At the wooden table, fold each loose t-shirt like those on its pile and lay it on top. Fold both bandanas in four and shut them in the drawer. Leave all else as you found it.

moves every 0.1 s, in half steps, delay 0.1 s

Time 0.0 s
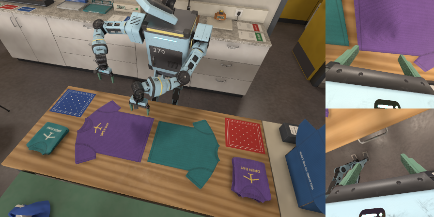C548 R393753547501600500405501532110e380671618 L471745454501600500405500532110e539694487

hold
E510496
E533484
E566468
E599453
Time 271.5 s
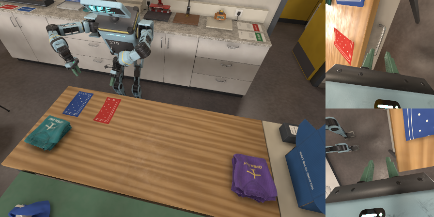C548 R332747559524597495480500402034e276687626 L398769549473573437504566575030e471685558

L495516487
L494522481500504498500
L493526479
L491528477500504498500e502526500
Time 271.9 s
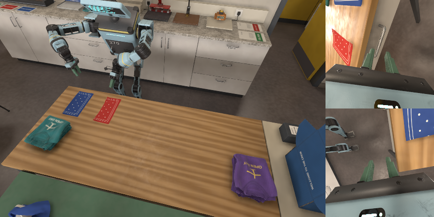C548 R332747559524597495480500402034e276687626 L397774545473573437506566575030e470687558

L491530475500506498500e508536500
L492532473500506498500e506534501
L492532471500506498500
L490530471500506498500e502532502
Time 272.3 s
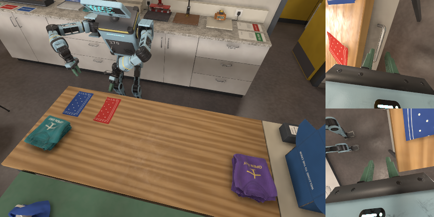C548 R332747559524597495480500402034e276687626 L395780539471573438511566574030e471694558

L490532473498504498500e507540503
L493528475498504498500e503532503
L492524479500504500500e497518503
L492522483500504500500
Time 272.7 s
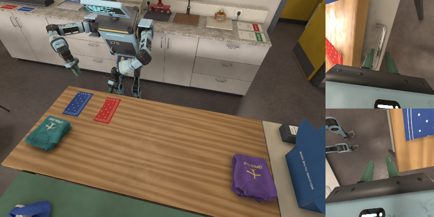C548 R332747559524597495480500402034e276687626 L393787534470573439514567573030e471701559

L495520487
L498510490500502500500
hold
hold
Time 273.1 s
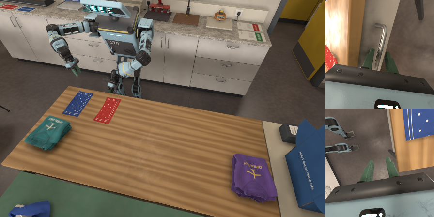C548 R332747559524597495480500402034e276687626 L393789532469573439515567573030e471702559

hold
L500500500500500500470
hold
hold
hold
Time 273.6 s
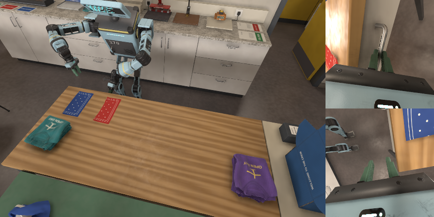C548 R332747559524597495480500402034e276687626 L393789532469573439515567573010e471702559

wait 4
L501500506
L502500510
L503500514
L504500520
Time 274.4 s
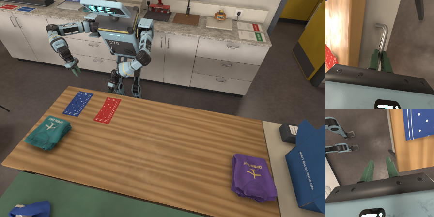C548 R332747559524597495480500402034e276687626 L393789532469573439515567573010e471702559

L505500523
L505500525
L504500520
hold
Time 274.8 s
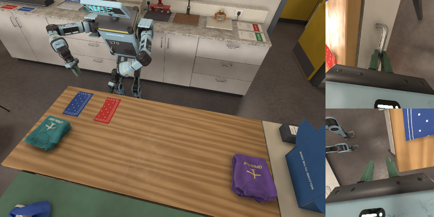C548 R332747559524597495480500402034e276687626 L394789536469573439515567573010e472703559

hold
hold
L502500512
L505500522
L507500531
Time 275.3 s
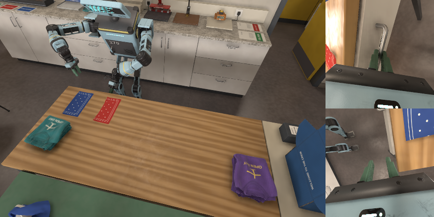C548 R332747559524597495480500402034e276687626 L394789538469573439515567573010e472704559

L507500535e498500500
L508500537
L508500539
L509500543
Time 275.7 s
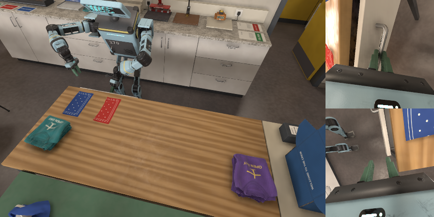C548 R332747559524597495480500402034e276687626 L396789546469573439515567572010e472704559

L510500547
L510502549e496508501
L511502551e492508502
L511502551
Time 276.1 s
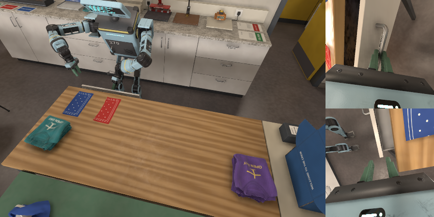C548 R332747559524597495480500402034e276687626 L398789556469573439515567572010e472707560

L511502553
L511502553
L511502553
L511502553e486514503
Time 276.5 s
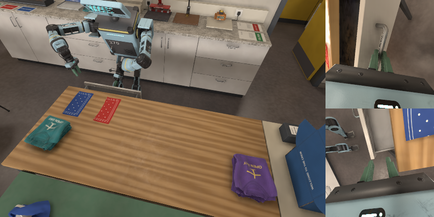C548 R332747559524597495480500402034e276687626 L400789567469572438515568572010e471711561

L511502551
L510502549
L510502547
L510502545
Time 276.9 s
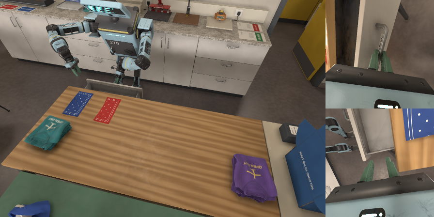C548 R332747559524597495480500402034e276687626 L402789577469572438515568572010e468715562

L509502543
L508502539e483514508
L507502535
L506502529
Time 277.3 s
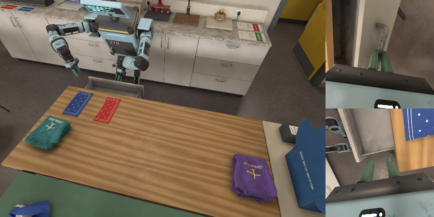C548 R332747559524597495480500402034e276687626 L404789585469572438515568572010e465719564

L505502525
L504502518
hold
hold
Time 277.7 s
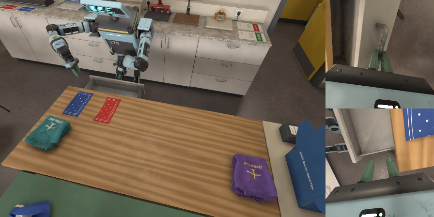C548 R332747559524597495480500402034e276687626 L405789588469573439515567572010e464721564

hold
L502502510
L503502516
L505502522
L505502522
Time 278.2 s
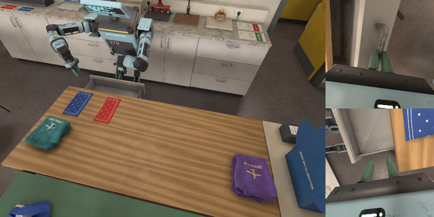C548 R332747559524597495480500402034e276687626 L405789590469573439515568572010e464722565

L505502522
L504502518
L502502512
hold
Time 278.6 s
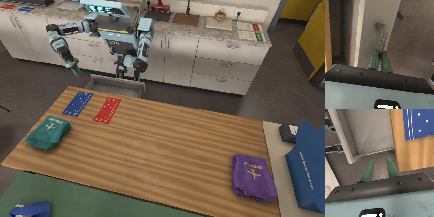C548 R332747559524597495480500402034e276687626 L406789594469573439515568572010e463725566

hold
hold
L502502510e490500502
L504502518
L505502522
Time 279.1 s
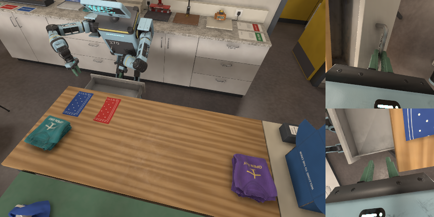C548 R332747559524597495480500402034e276687626 L406789595469573439515568572010e461725567

L505502522
L505502522
L504502518
L502502512
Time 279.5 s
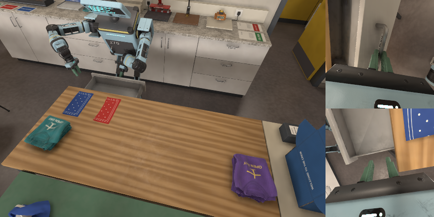C548 R332747559524597495480500402034e276687626 L407789599469573438515568572010e460728568

L501502506
hold
hold
L502502510
L503502516
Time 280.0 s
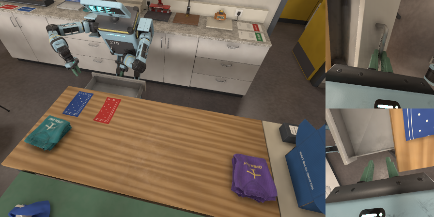C548 R332747559524597495480500402034e276687626 L407789600469573439515568572010e459729569

L504502520
L504502520
L504502520
L504502518
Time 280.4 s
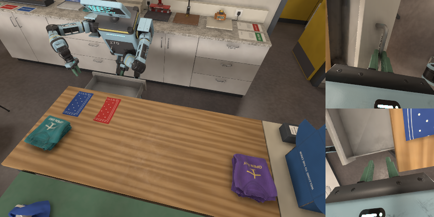C548 R332747559524597495480500402034e276687626 L408789604469573439515568572010e458731570

L502502512
hold
hold
L500502502502500500518
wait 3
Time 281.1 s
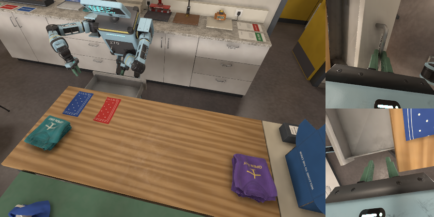C548 R332747559524597495480500402034e276687626 L408789605469573439515568572010e458732571

hold
hold
hold
hold
R500500498 L499492506501498496506
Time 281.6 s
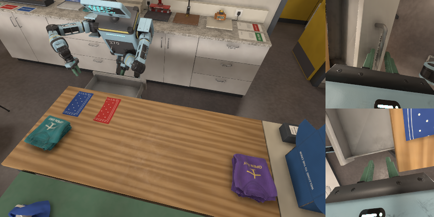C548 R332747559524597495480500402034e276687626 L408789606469573439515567573028e458732571

R501502494 L499484515504496491500e483504506
R500504492 L497482517506494491500e479502507
R500504492 L495480513506492491500e477498505
R502502491500500502500 L492478510508492488500e474488501
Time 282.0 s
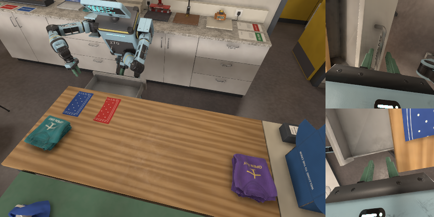C548 R332747558524597495480500402034e277687624 L408786608476577441516563576034e453733572

R502504491 L489478506510494488500e472478496
R502504489 L486478503512494489500e473470489
R502504489 L484476501512494489500e473464487
R502502489 L482474500514494487500e475458487
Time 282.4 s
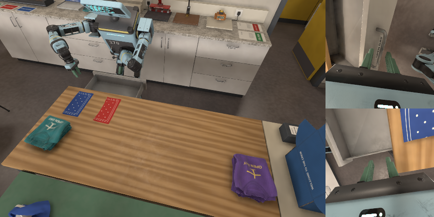C548 R332748555523597495480500402034e278687622 L405781610486583446517556581034e447726571

R502504489 L481472498516494486500e477454487
R503506487 L478472492516496488500e484450483
R503506485 L474472485518496490500e494442481
R501504485 L472474473521498492500e507428474
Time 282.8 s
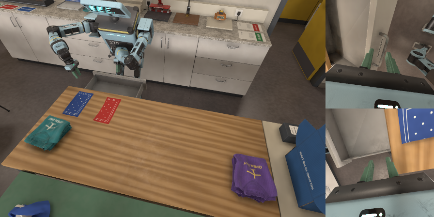C548 R333749553523597495480500402034e280688620 L401775608496590456519544588034e444715567

R501504487 L470476463523500495500e523436475
R503506487500500502500 L468478456524500499500e542460477
R503506485 L467480450523502501500
R503506485 L468482445521502504500
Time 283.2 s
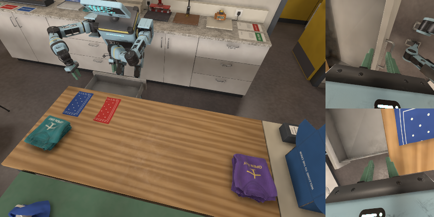C548 R333750550522597495480500402034e282688617 L394769600499596472519527594034e451705562

R503504485 L470482443521502504500
R503504485 L471482441519502504500e538506494
R503506485 L473484438516502507500
R503506485 L474488436512502508500
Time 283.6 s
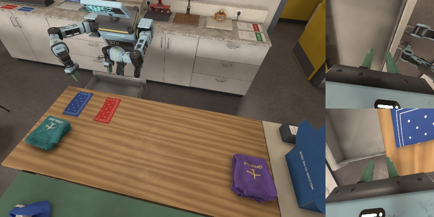C548 R334751546522597496480500402034e284689615 L387765587495599488520513597034e460705560

R503504485 L474488436510500508500
R501504484 L475488438510500508500
R503506485500500502500 L477488438510500508500
R503506485 L476488438510500508500
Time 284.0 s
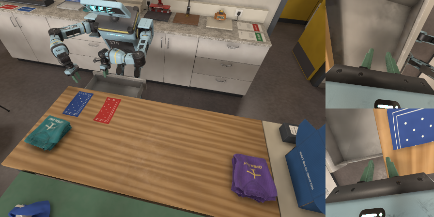C548 R334752543522597496480500402034e286690612 L381763573489599496520506598034e463705560

R503506485 L476490438508502509500
R501506485 L477490439506502507500
R501506487 L479490439505500505500e490492500
R501504487 L481490441503500505500e485490499
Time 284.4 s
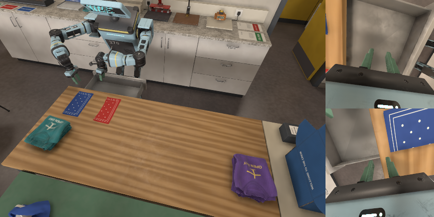C548 R335754540521598496479500402034e288691610 L376760559484599502521501598034e462704560

R503504487 L481490441501500504500e484492501
R503504487 L482492445500500502500e478494503
R501504487 L484492446500500502500
R502504489500500502500 L485494448
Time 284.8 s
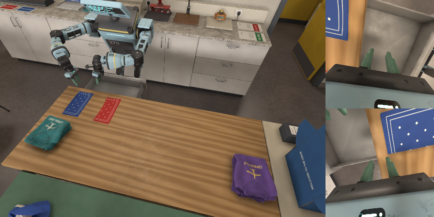C548 R335755537521598496479500402034e290691608 L372759546482598504521500598034e457703560

R502502489 L485494450500498502500
R502504489 L486494454
R502504489 L487494458498500502500
R502502489 L488494462
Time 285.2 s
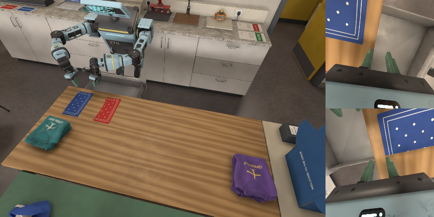C548 R336756535521598496480500402034e292692606 L369757535481598505520499598034e451702562

R500502492 L490496461
R501504494 L491496465500500502500
R501504494 L490496471
L494498483
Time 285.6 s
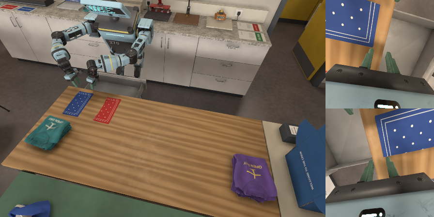C548 R336756533521598496480500402034e294692604 L367756527480598505521500598034e444701564

hold
hold
hold
B501500500
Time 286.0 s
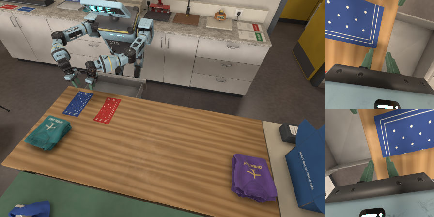C548 R336756532521598496480500402034e294692604 L367756526479598504521500598034e444701564

B509499500
B524498500
B539497500
B549497500
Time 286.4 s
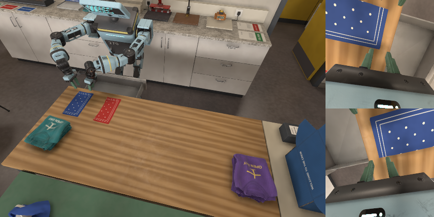C548 R334756524521598495480500402034e291692595 L364755518479598504521501598034e441701555

B552497500
B547497500
B537497500
B522498500
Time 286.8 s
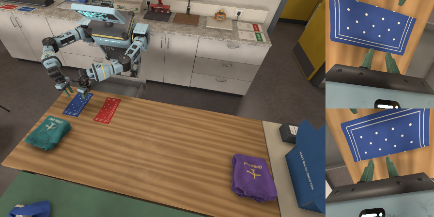C548 R328757503521598496480500402034e285692575 L358756496480598505521500598034e436701535

hold
hold
hold
hold
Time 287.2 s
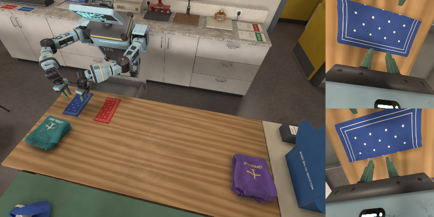C548 R328756502521598496480500402034e285692574 L358756496479598504521500598034e435701533

hold
hold
hold
R504504499 L500504500
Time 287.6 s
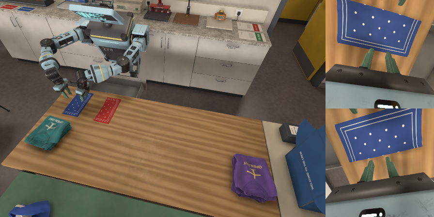C548 R327756502521598496480500402034e285692574 L358756495479598504521500598034e435701533

R505510495500500502500 L497510497500500498500
R509514492 L497516495499500496500
R509514494501500504500 L497516495
R511516494 L497518495499500496500
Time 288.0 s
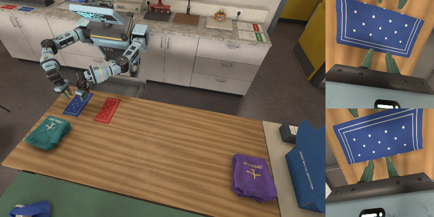C548 R329759501519598496480500402034e287693572 L357759494481598504521500598034e432702534

R512516491501500504500 L496520493499500496500
R512520491 L496522493499500496500
R510522492499500504500 L499522494
R509522492 L497522497500500498500
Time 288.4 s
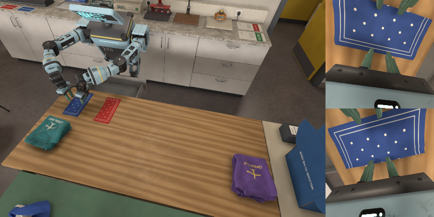C548 R332763499516599497480500402034e291695569 L357764493484599504521500598034e428703537

R507520494 L497522497
R503522497 L498520498
R502520500 L500518498
R500518500 L500514498
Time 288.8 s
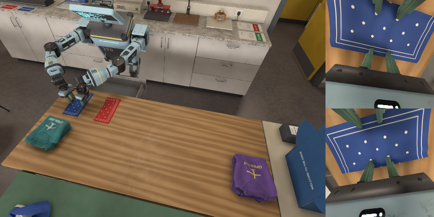C548 R333768498516599496480500402034e292698569 L357768492484599504521500598034e425705538

R500514500 L500512500
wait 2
L500504500
hold
R500504500500500500490 L500504500500500500490
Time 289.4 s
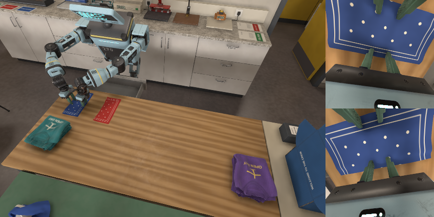C548 R333769498516599496480499402034e292699568 L357769492484599503521500598034e425706538

R500504500500500500490 L500504500500500500490
R500504498500500500490 L500504500500500500490
R500504498500500500490 L500504500500500500490
R500504500500500500490 L500504500500500500490
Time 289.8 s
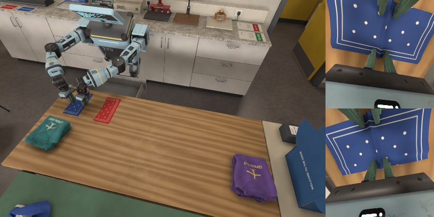C548 R333769498516599496480500402014e293699568 L357769493484599503521500598014e425706538

R500504500500500500493 L500504500500500498493
R498504500500502500495 L500504500500500498494
hold
hold
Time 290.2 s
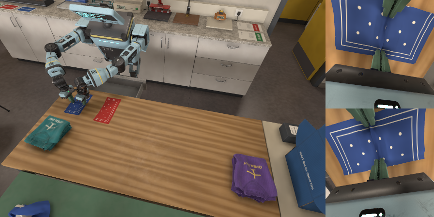C548 R333769498516599496479499402003e293699568 L356769493485599502521501598003e425706539

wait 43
R498492500 L500490500502502500500
R498480500502504500500 L500478500502504500500
R500468498500504500500e498476498 L500468500
R500464500 L502464500
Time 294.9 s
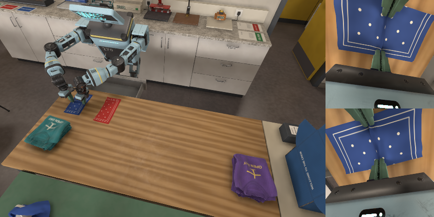C548 R333765498516599496477500403003e292696568 L356765493485599504523500597003e425704538

R500460500 L502460500
R500458500 L500458500
R500454500500498500500 L502456500
R500452502 L500452500
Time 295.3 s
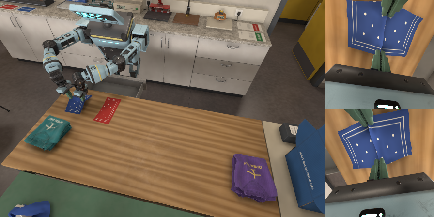C548 R333756498515599496478500402003e291692569 L357756493485599504522500597003e427700536

R500450502 L502450502500498500500e507468492
R500448502 L501448504
R504448507 L504448507
R505448513 L507448515
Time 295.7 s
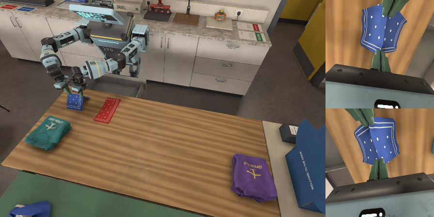C548 R333744499515599496478499402003e290686570 L357744493485599503521500598003e429693535

R508452521500498500500e490468510 L511450522
R514456530 L514458530500498500500
R519466539 L520468539
R520480545 L524478546
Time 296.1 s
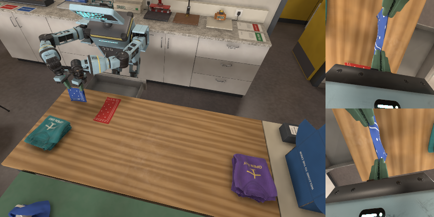C548 R336735505515599496479499402003e287681573 L360735500485599503521500598003e437690532

R524488548 L525488550
R526494554 L528496553e548500488
R528498555 L528498555
R528500553e485494515 L528498555
